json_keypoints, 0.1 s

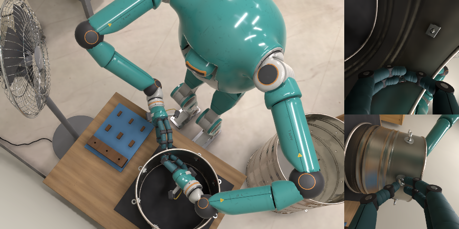R 421 134 138, 50 87 0, -23 13 96, 7, tips 0 -12 146, 12 12 147, -12 11 147. L 442 165 131, -14 -90 -41, 39 -43 82, 3, tips 0 13 130, 12 0 127, -12 -13 131. Base. Camera 644 344 1253, -27 -24 -93, -74 68 4
{"right": {"points": [361.2, 29.7, 137.7, 424.6, 131.8, 125.2, 418.3, 135.3, 151.3], "thumb": [0.0, -12.5, 145.5], "index": [11.5, 12.4, 146.7], "middle": [-11.5, 11.1, 146.9]}, "left": {"points": [458.0, 272.8, 179.9, 446.2, 159.7, 140.0, 437.3, 169.5, 121.4], "thumb": [0.0, 13.3, 130.4], "index": [11.5, -0.2, 127.1], "middle": [-11.5, -13.0, 131.4]}, "base": [0.0, 0.0, 0.000]}

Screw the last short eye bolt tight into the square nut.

{"right": {"points": [361.8, 29.6, 137.9, 424.1, 132.2, 128.8, 419.5, 134.8, 148.1], "thumb": [0.0, -7.6, 145.6], "index": [11.5, 7.4, 146.7], "middle": [-11.5, 5.0, 146.9]}, "left": {"points": [457.4, 272.0, 179.9, 445.1, 159.5, 139.0, 437.3, 168.0, 122.7], "thumb": [0.0, 3.9, 124.1], "index": [11.5, -0.8, 126.9], "middle": [-11.5, -0.9, 125.3]}, "base": [-0.1, 0.0, 0.000]}
